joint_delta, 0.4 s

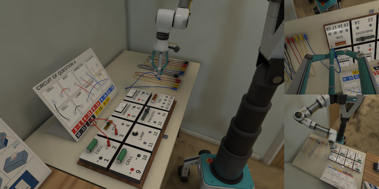R joints 83 48 -108 126 68 -73 49, 463 -146 166, 5 1 -100, 83 55 5, 15, tips 0 2 197, 16 12 198, 18 -10 178. Torso joints 517. Base. Camera 444 753 711, 9 -79 -60, -99 -12 0

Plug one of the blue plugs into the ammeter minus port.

R464412447513219455620485t500509496i485489494m500500500 B500500500
